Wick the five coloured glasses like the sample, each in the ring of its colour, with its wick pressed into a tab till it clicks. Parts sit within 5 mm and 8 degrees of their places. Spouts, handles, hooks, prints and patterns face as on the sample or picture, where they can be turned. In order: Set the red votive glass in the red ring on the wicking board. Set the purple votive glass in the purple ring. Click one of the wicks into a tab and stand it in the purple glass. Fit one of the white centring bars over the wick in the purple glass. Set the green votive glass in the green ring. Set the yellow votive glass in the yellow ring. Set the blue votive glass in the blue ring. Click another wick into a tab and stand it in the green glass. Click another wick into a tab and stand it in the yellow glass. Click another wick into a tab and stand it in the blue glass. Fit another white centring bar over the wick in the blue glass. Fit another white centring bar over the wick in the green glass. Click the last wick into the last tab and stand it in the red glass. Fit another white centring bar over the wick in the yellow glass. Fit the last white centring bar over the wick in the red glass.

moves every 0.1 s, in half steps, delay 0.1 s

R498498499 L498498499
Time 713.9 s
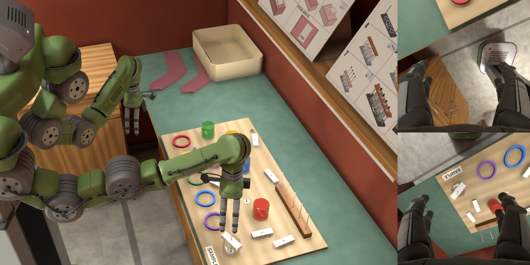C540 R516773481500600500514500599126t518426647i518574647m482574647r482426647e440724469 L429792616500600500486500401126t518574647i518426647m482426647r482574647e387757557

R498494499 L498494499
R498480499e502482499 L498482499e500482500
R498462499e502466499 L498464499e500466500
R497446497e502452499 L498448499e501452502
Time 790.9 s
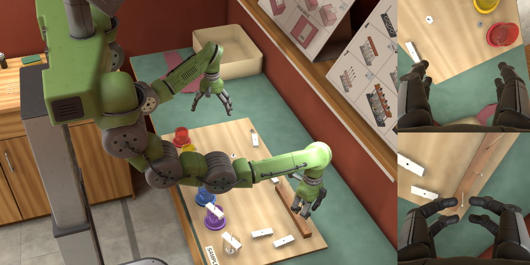C540 R581801502500600500568500573018t518483630i518517631m482516630r482484630e504739487 L503785626500600499403501523126t518574647i518426646m482426647r482574647e440742585

L404490558
L404488558
L405490560
L403492561
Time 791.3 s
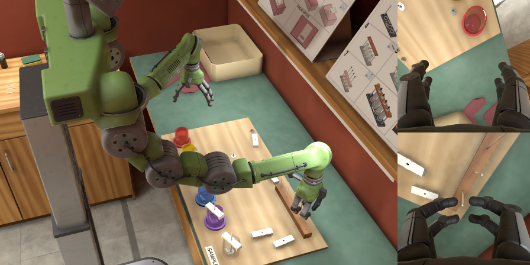C540 R581801502500600500568500573018t518483630i518517631m482516630r482484630e505739487 L482782640501600500403501523126t518574647i518426646m482426647r482574647e430740585

L406496558
L411498554
L430506540
L454510528
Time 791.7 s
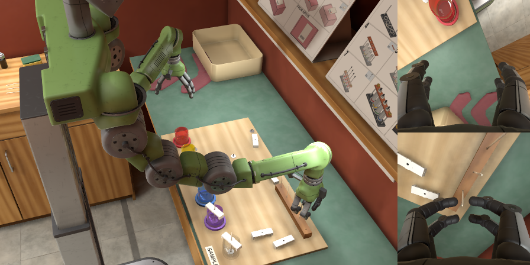C540 R581801502500600500568500573018t518483630i518517631m482516630r482484630e505739487 L463782652501600499403501523126t518574647i518426646m482426647r482574647e426739587

L477510513
hold
hold
hold
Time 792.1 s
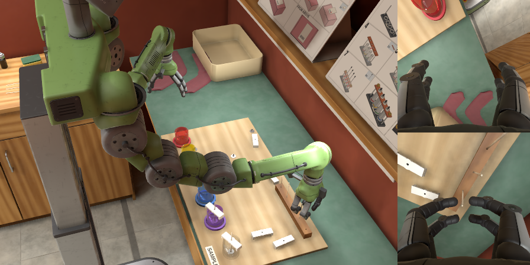C540 R581801502500600500568500573018t518483630i518517631m482516630r482484630e505739487 L459784655500600499403500523126t518574647i518426646m482426647r482574647e425739588

hold
hold
L499498496
hold
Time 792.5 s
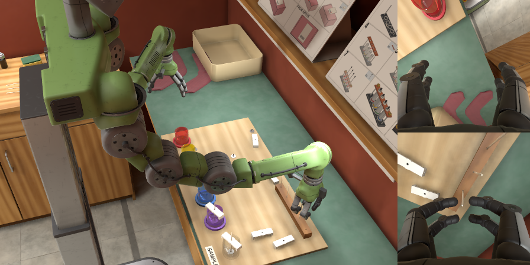C540 R581801502500600500568500573018t518483630i518517631m482516630r482484630e505739487 L459783654500600500403500523126t518574647i518426646m482426647r482574647e425739588

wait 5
R499498498
R499498496
hold
hold
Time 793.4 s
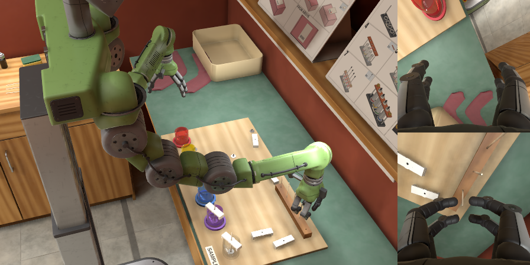C540 R581801502500600500568500573018t518483630i518517631m482516630r482484630e505739487 L459783654500600500403500523126t518574647i518426646m482426647r482574647e425739587

hold
Rt500505500i500495500m500495500r500504500
hold
Rt500505500i500495500r500504500
Rt500503500i500495500m500495500r500504500
Rt500503501i500495500m500495501r500504501
